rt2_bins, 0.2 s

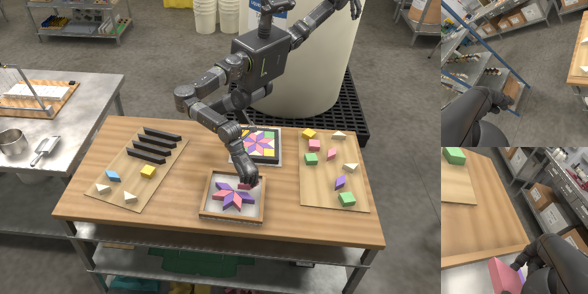R 493 -566 88, 0 1 -100, 99 -11 0, 18, tips 15 24 124, 15 69 125, 7 45 63, -10 43 56, -22 42 51. L 265 288 452, 0 0 -100, -100 0 0, 96, tips 15 12 123, 21 -106 124, 4 -106 125, -13 -107 122, -28 -104 102. Base. Camera 1071 -1228 1100, -54 48 -69, 67 74 -1

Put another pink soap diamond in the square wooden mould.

0 128 128 120 129 129 126 248 128 128 128 128 128 128 128 128 128 128 128 128 128 128 128 128 128 128 128 128 128 0 128 128 128 128 128 128 128 128 128 128 128 128 128 128 128 128 128 128
